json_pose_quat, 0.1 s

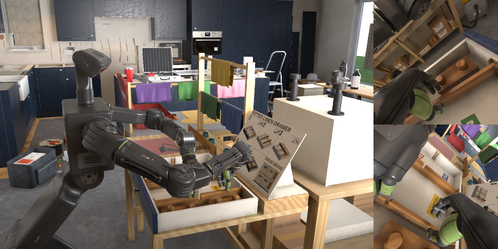R 539 -225 78, 0 0 -100, 7 100 1, 30, tips 15 24 124, 24 69 126, 6 70 125, -10 40 66, -21 39 59. L 380 -223 77, 0 0 -100, 6 100 0, 26, tips 15 -26 124, 24 -67 125, 6 -68 125, -10 -40 66, -22 -39 60. Base. Camera -82 -1330 717, 36 89 -28, 93 -37 0
{"right": {"position": [0.539, -0.225, 0.078], "rotation": [0.000, 0.033, 0.999, 0.002], "gripper": 0.030, "thumb": [0.015, 0.024, 0.124], "index": [0.024, 0.069, 0.126], "middle": [0.006, 0.070, 0.125], "ring": [-0.010, 0.040, 0.066], "little": [-0.021, 0.039, 0.059]}, "left": {"position": [0.380, -0.223, 0.077], "rotation": [0.002, 0.030, 1.000, 0.000], "gripper": 0.026, "thumb": [0.015, -0.026, 0.124], "index": [0.024, -0.067, 0.125], "middle": [0.006, -0.068, 0.125], "ring": [-0.010, -0.040, 0.066], "little": [-0.022, -0.039, 0.060]}, "base": [0.000, 0.000, 0.000]}

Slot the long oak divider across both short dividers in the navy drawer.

{"right": {"position": [0.539, -0.225, 0.105], "rotation": [0.000, 0.035, 0.999, 0.003], "ring": [-0.010, 0.041, 0.066]}, "left": {"position": [0.380, -0.221, 0.105], "rotation": [0.001, 0.028, 1.000, 0.000], "gripper": 0.027, "thumb": [0.015, -0.025, 0.124], "index": [0.023, -0.068, 0.125], "middle": [0.005, -0.069, 0.125], "little": [-0.021, -0.040, 0.059]}}
